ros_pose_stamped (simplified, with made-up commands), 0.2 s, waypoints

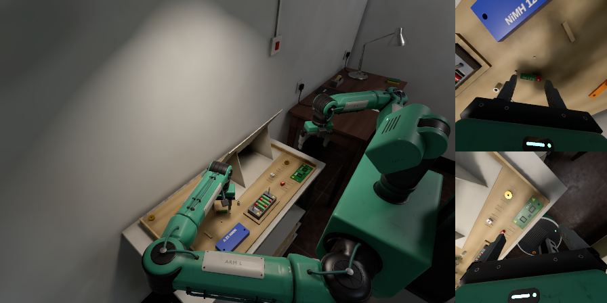R 355 -330 196, 1 0 -100, -69 -73 -1, 110. L 534 118 60, 0 0 -100, 77 64 0, 57. Camera 137 567 882, 47 -59 -65, -79 -62 -1
right_pose: {position: {x: 0.3550, y: -0.3296, z: 0.1960}, orientation: {x: -0.930, y: 0.369, z: -0.003, w: 0.003}}
right_gripper: {position: 0.1100}
left_pose: {position: {x: 0.5343, y: 0.1180, z: 0.0605}, orientation: {x: -0.427, y: -0.904, z: -0.001, w: 0.001}}
left_gripper: {position: 0.0573}

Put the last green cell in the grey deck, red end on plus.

right_pose: {position: {x: 0.3551, y: -0.3298, z: 0.1958}, orientation: {x: -0.930, y: 0.368, z: -0.003, w: 0.003}}
left_pose: {position: {x: 0.5341, y: 0.1178, z: 0.0540}, orientation: {x: -0.427, y: -0.904, z: -0.001, w: 0.001}}
